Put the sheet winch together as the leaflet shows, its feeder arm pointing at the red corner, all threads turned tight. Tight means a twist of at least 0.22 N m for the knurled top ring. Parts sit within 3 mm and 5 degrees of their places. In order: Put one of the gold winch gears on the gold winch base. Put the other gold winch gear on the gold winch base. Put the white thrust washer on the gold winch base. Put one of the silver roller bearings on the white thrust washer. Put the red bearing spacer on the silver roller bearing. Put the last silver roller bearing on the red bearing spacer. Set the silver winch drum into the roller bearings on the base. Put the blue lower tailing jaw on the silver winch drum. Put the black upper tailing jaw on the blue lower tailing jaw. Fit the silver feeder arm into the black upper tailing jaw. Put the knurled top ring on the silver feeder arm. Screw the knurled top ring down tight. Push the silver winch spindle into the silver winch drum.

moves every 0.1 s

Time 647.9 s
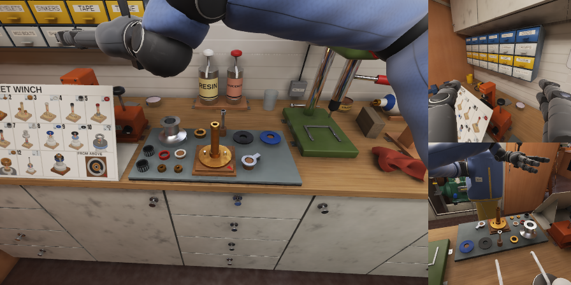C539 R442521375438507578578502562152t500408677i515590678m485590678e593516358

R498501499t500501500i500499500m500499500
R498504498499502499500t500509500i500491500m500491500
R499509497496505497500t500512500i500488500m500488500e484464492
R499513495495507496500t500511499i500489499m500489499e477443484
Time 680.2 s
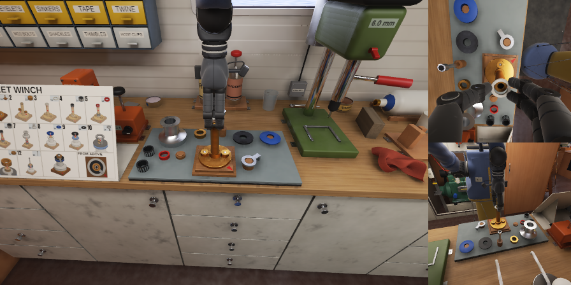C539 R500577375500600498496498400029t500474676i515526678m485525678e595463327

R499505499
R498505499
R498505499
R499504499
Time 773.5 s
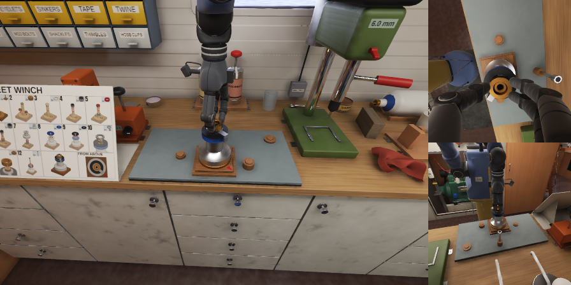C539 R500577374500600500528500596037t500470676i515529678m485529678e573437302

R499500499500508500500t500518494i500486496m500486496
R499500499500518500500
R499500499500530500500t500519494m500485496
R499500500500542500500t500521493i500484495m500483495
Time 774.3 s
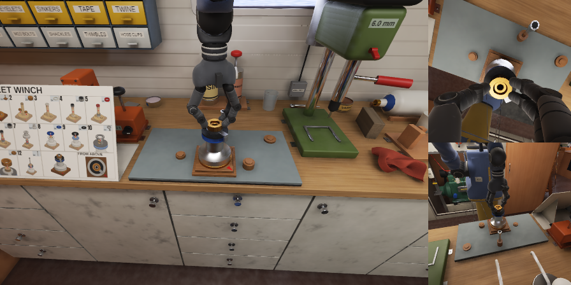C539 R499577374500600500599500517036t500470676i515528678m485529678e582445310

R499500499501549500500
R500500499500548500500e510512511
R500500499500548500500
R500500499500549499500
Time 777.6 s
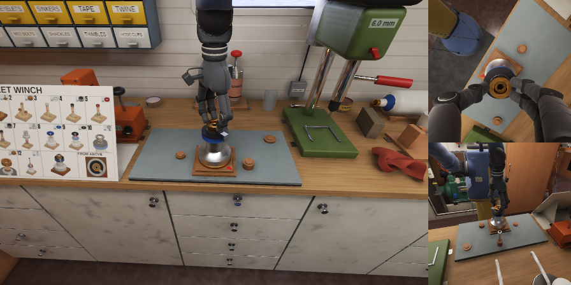C539 R500577373500600500449500586041t500468677i515531678m485532679e598467329

R499500499500469500500t500496500i500503500m500504500e497491493
R499501499500458500500t500495500i500505500m500505500
R499500499500454500500e495489492
R500500499500454500500m500501500
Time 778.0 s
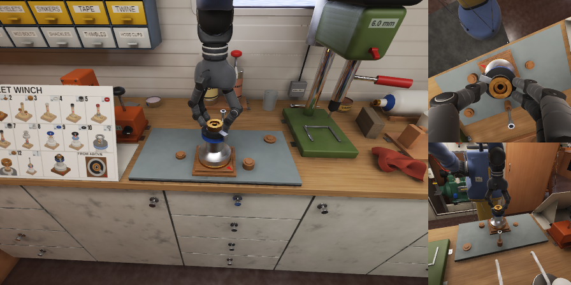C539 R500577373500600500408500540051t500463677i515536679m485536679e596463326

R499501499500453500500e494489491
R499501500500453500500
R499500500501453499500e493488491
R500500500501453499500
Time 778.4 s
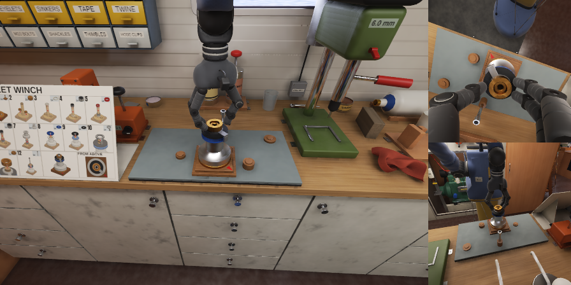C539 R500577374500600500405500468051t500462677i515536679m485536679e593457322

R499500499500452500500e492487490
R499501499500451500500
R499500500500451500500e490488489
R499500500500451500500
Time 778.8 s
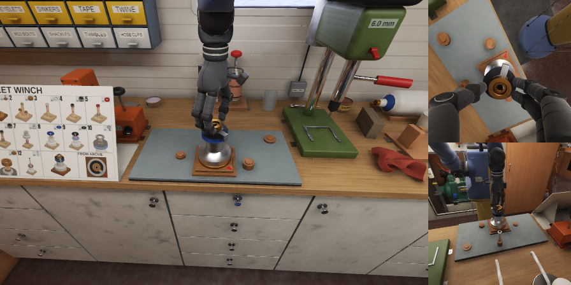C539 R500577374500600500445500417051t500462677i515536679m485536679e589452317

R498500500500451500500e489488489
R498501499500452500500
R498500499501452500500
R499500500501451500500e487488488
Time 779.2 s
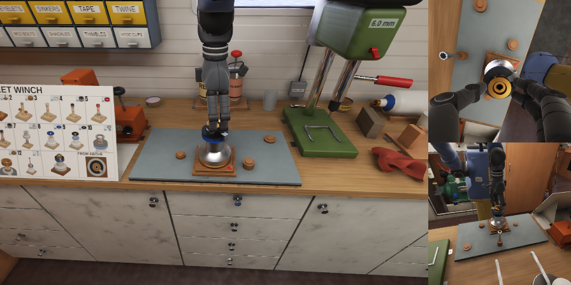C539 R500577374500600500526500403051t500462677i515536679m485536679e585447312

R498500500500451499500
R497500499500451500500
R498501499500451500500e487489488
R499501499500452500500
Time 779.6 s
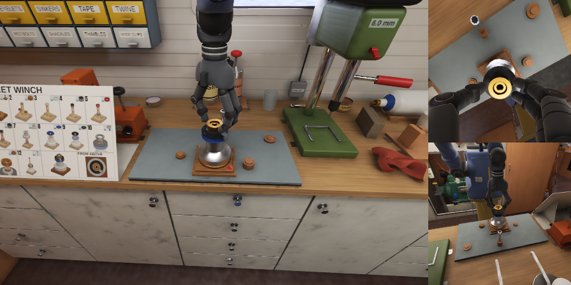C539 R500577374500600500585499448051t500462677i515536679m485536679e578441307

R498500499500452500500e485489487
R499500499500451500500
R499500498501451500500
R498500498500451500500e484490488
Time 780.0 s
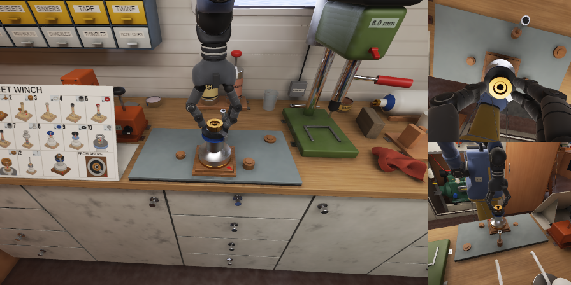C539 R500577374500600500598500521051t500462677i515536679m485536679e571437301

R499500498500452500500
R498501498500452500500e482491488
R499501499500451500500
R499500499500454500500t500505500i500494500m500494500e488495493
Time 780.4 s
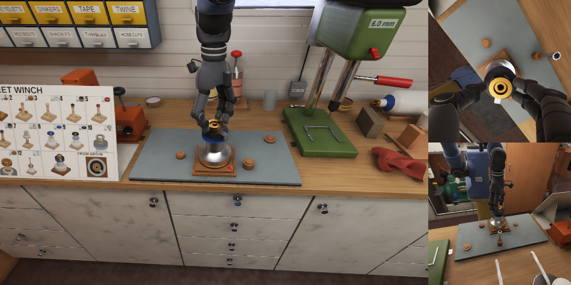C539 R500577374500600500558500582051t500462677i515536679m485536679e563433295

R499500499500462500500e507503504
R499501499500473500500t500505500i500494500m500494500e519509513
R500502499500487500500t500505500i500494500m500499500e517509513
R499503498t500501500i500494500e510506509
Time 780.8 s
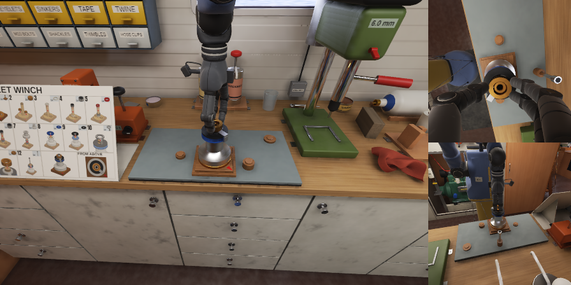C539 R499577374500600500527500596041t500467677i515530679m485531679e568435298

Rt500507498i500494498m500493498e504503505
Rt500516495i500488496m500486496
Rt500524492i500482494m500480494
R499501499t500521493i500483495m500482495
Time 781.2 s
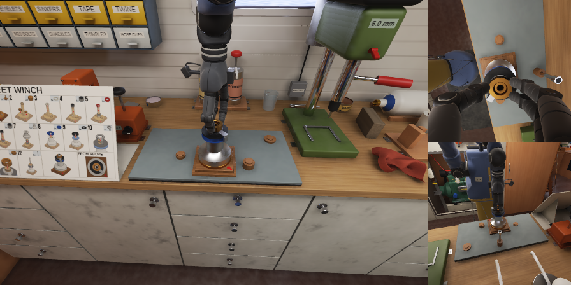C539 R500578373500600500528500596038t500469676i515529678m485530678e569435299

R499501499500503500500t500522493i500483495m500482495e505504505
R499501499500512500500t500516495i500487496m500486496e517511514
R499501499500524500500t500517495i500486496m500485496
R499501499500537500500t500519493i500484495m500483495
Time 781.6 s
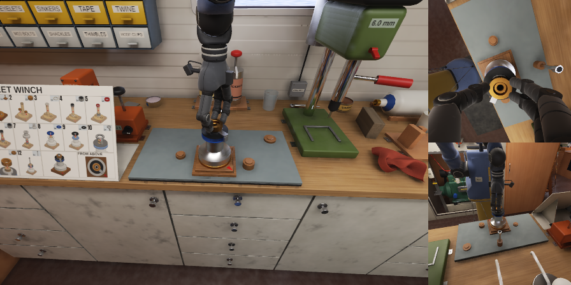C539 R499578374500600500545500589038t500469676i515529678m485530678e574438303

R499501499500546500500t500523492i500482494m500481494
R499501499500549500500
R500501499500549500500
R499501499500549500500
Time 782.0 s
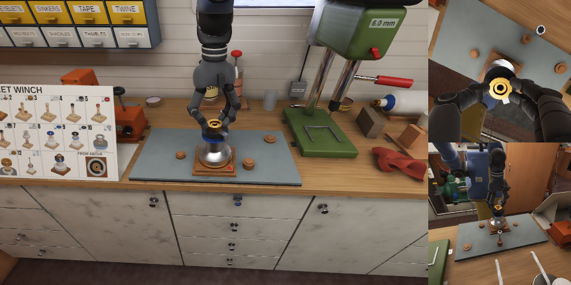C539 R500578374500600500593500537038t500469676i515529678m485530678e582444309

R499500498500549500500e510511512
R499500498500549500500
R499501498500549500500
R499500498500549500500e510513512
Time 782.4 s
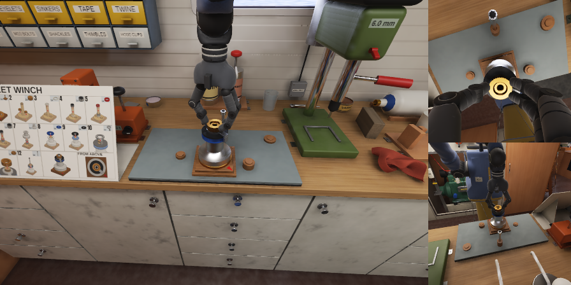C539 R500578374500600500589500455038t500469676i515529678m485529678e587449315

R499500498500549500500
R499501498500549500500e508512511
R499500498500549500500
R499500498500549500500
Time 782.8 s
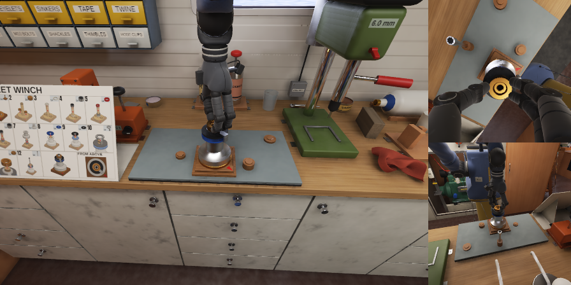C539 R500578374500600501543501410038t500469676i515528678m485529678e591455319

R498501498499549500500e507512511
R498501497499549500500
R498500497500549500500
R498500498500548500500e506511508
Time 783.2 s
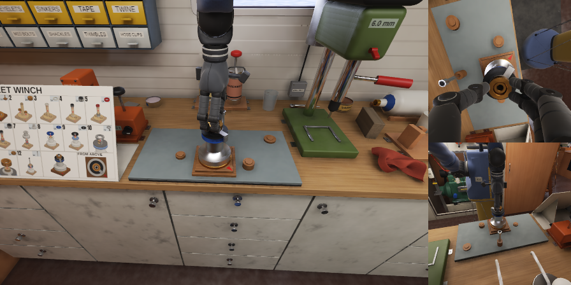C539 R500578374500600500469500405038t500468676i515528678m485529678e595461324

R498500498500545500500e500503502
R498500498500544500500e500503503
R498500498500545500500
R498500498500546500500e505511509
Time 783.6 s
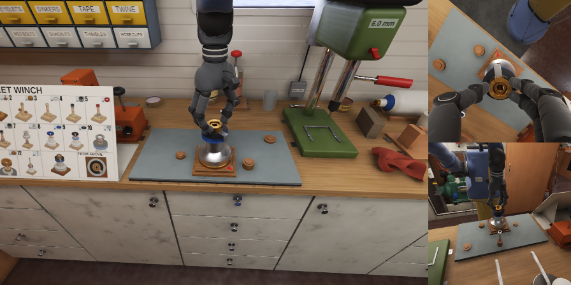C539 R500578373500600500411501455037t500469676i515528678m485529678e596463326

R498500498500546501500
R498500499500546501500e505511508
R498500499500546500500
R497500499500546500500
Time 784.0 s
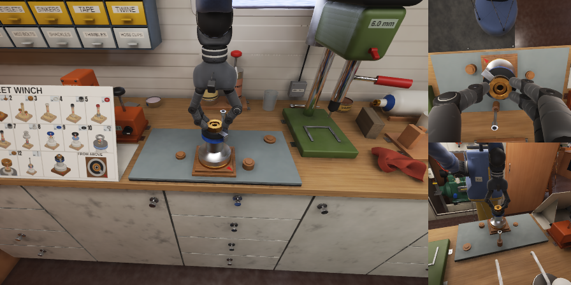C539 R500578373500600500401500515037t500469676i515528678m485529678e598468330

R498500499500546501500e504511507
R498500499500547501500
R498500499500544500500e500503502
R498500499500537500500e494487491
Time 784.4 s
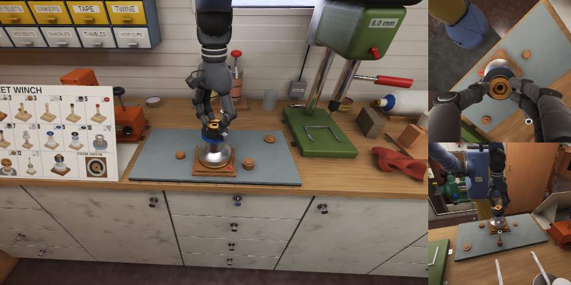C539 R500578373500600500440500580037t500469676i515528678m485529678e599471332

R498500499500527500500e495485490
R499500499500513500500
hold
Rt500522492i500484495m500483495
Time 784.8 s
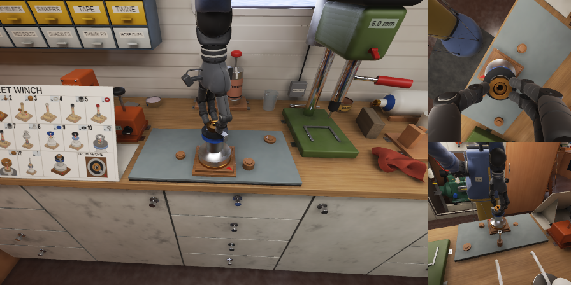C539 R500578373501600500455501589037t500469676i515528678m485529678e598468330

R499500499501500500500t500516495i500489497m500487497
hold
hold
Rt500510497i500493498m500492498
R499499499500499500500t500502500i500499500m500498500
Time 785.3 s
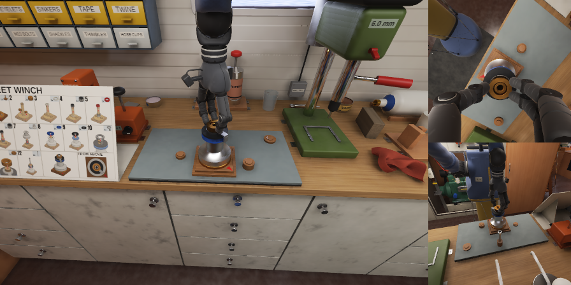C539 R500578373500600500455500589038t500469676i515529678m485530678e598468330

R499499499500491500500t500499500i500501500m500501500
R499499499500480500500t500498500i500502500m500502500
R499500499500468500500t500497500i500503500m500503500e497491493
R499501499500458500500t500496500i500505500m500505500
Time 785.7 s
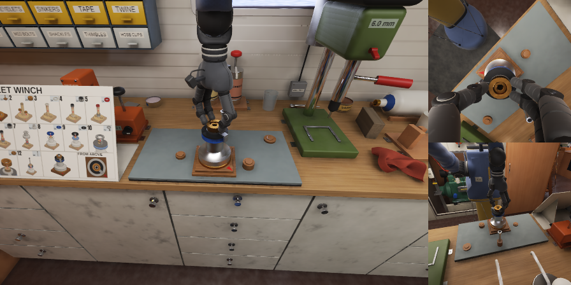C539 R500578373500600500431500572043t500466677i515531678m485532679e597465328

R498500499500454500500e495489492
R499500500500454500500
R499500499500453500500e494489491
R500501499500452500500
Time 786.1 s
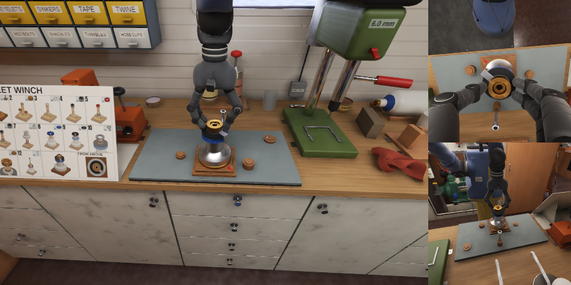C539 R500578373500600500402500518050t500463677i515535678m485536679e595461324

R499500499501452499500e492487490
R499501499501452499500
R498500499500451500500e491488490
R499501500500451500500
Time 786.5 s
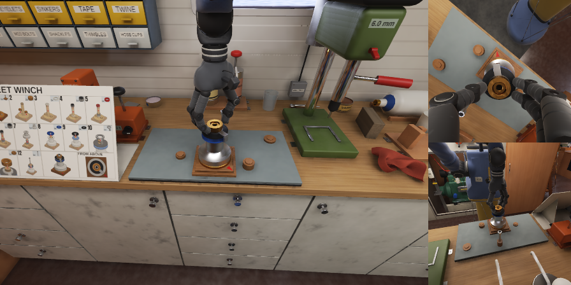C539 R500578373500600500421500439051t500463677i515536678m485536679e591455320

R499500500500452500500e491488489
R499500499500452500500
R499500500500451500500e489487489
R499501500500451500500
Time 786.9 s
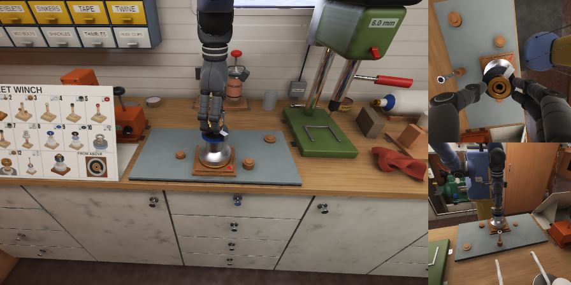C539 R500578374500600500484500401051t500463677i515536678m485536679e587449315

R498500499501452500500
R498500499501452500500e488488489
R499500499500451499500
R498500499500451499500e485489488
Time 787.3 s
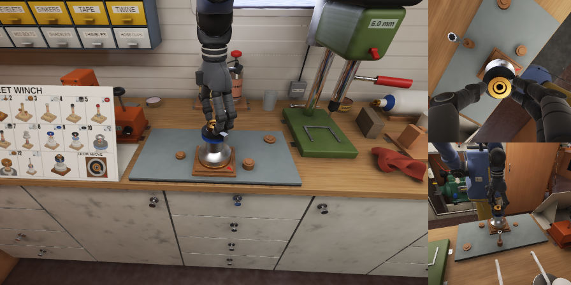C539 R500578374500600500556500417051t500463677i515536678m485536679e581444310

R498501499500452500500
R499500499500452500500e487489488
R499500499500451500500
R498500499500451500500e485489488
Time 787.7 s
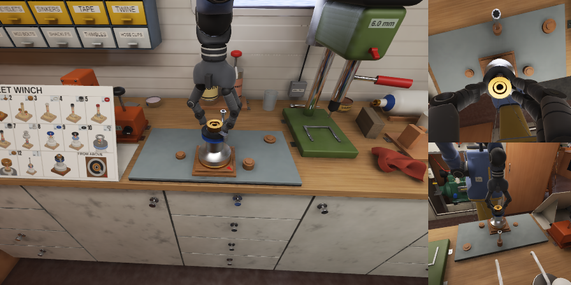C539 R500578374500600500598500478051t500463677i515536678m485536679e575439304

R499501499500452500500
R499500499500452500500e484491487
R499501499500452500500
R499500498500452500500
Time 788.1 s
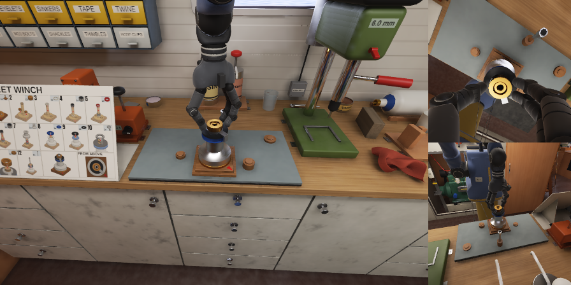C539 R500578374500600500586500551051t500463677i515536678m485536679e567435299

R499500498500451500500e482491488
R499500499500456500500t500505500i500495500m500494500e491496494
R498501499500464500500e511505508
R500501500500476500500t500505500i500495500m500494500e520510514
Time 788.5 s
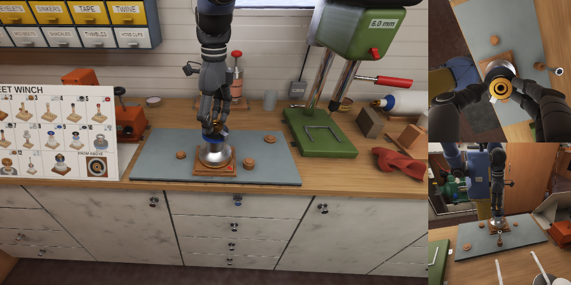C539 R500578374500600500537500593044t500466677i515532678m485533679e566433297

R500502499500489500500t500505500i500495500m500499500e515508512
Rt500501500i500495500
Ri500499500
Rt500509498i500493498m500491498
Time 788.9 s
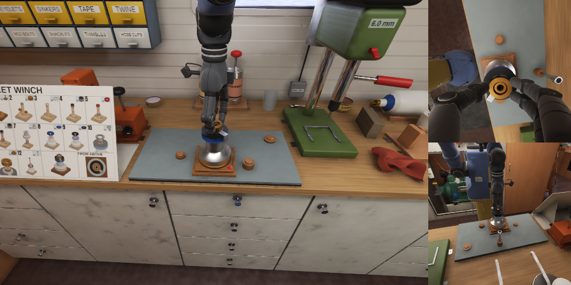C539 R500578373500600500527500596041t500467677i515530679m485532679e569435299

Rt500517495i500487496m500484496
Rt500517495i500486496
Rt500517494i500486496m500484495
R499501499500502500500t500518494i500486496e505504505
R498501499500509500500i500485496e517511514
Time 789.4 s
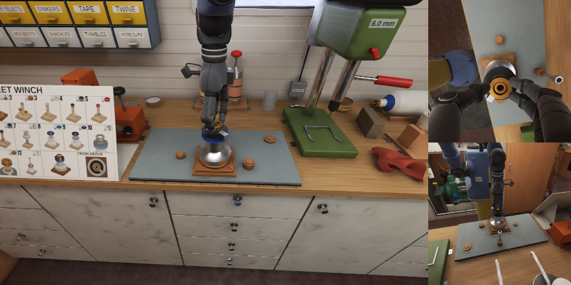C539 R500578373500600500529500596037t500470676i515528678m485529678e570436300

R499501499500519500500t500519494m500484495e520514518
R499501500500533500500t500521493i500483495m500482495
R498501500500544500500t500523492i500481494m500480494
R498501499500548500500
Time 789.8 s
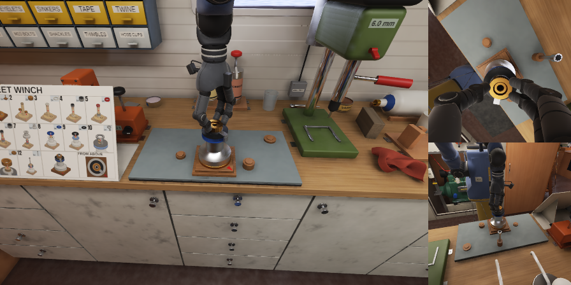C539 R499578374500600500562500578036t500470676i515528678m485529678e578442307

R499500499500549500500e512511512
R499501499500549500500
R499501499500549500500
R499500499500549500500e511512512
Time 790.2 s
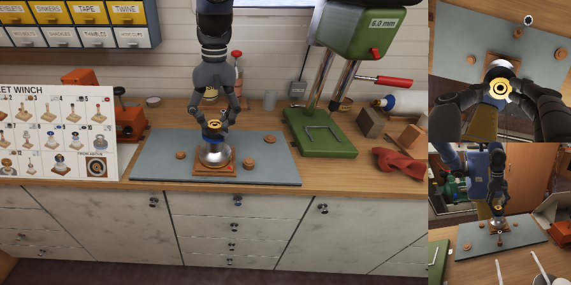C539 R500578374500600500600500505036t500470676i515528678m485529678e584447313

R499500499500549500500
R499501499500548500500
R499500499500548500500e509512511
R499501499500549500500
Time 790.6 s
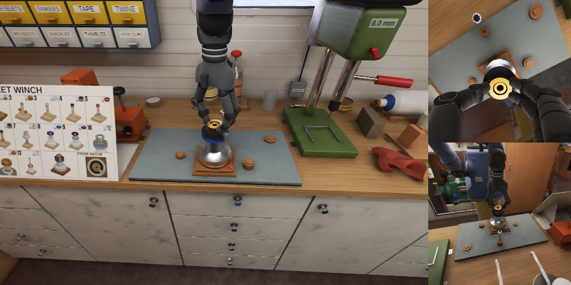C539 R500578374500600500577500436036t500470676i515528678m485529678e589452317

R499501498500549500500e509512511
R499500498500549500500
R499500498500549500500
R499501498500548500500e507512509
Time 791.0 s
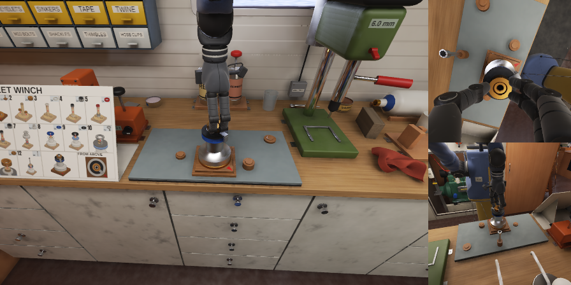C539 R500578374500600500511500401036t500469676i515528678m485529678e594458322

R499501498500548500500
R498500498500548500500e505511509
R499501498500546500500e502504504
R498501498500543500500
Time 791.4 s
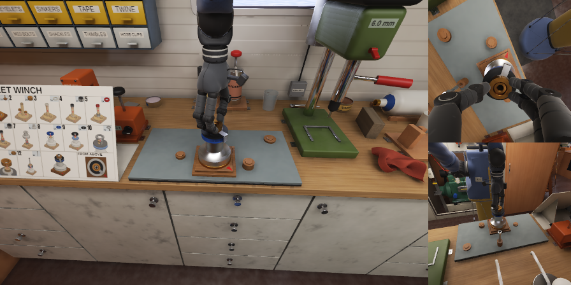C539 R500579374500600500442500419036t500469677i515528678m485529678e595462325

R498500498500544500500e504509506
R499500499500546500500
R498500499500546500500e505511508
R499501499500546500500
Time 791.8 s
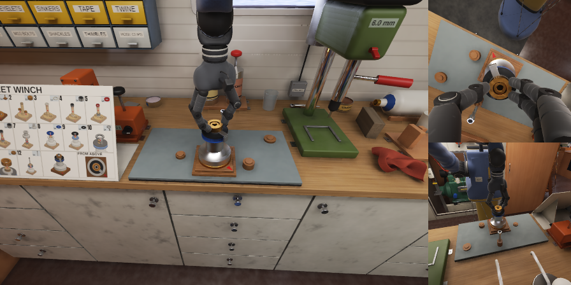C539 R500578373500600500403500474036t500469677i515527678m485528678e597466328

R498501499500547500500e505511508
R498500499500547500500
R498500499500543500500e504510507
R499501500500488500500
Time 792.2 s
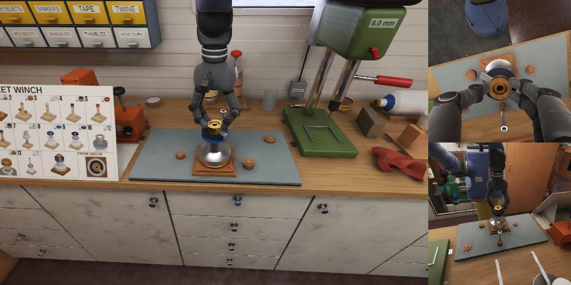C539 R500578373500600500406500534036t500469677i515527678m485529678e599471332

Rt500524491i500484495
hold
hold
hold
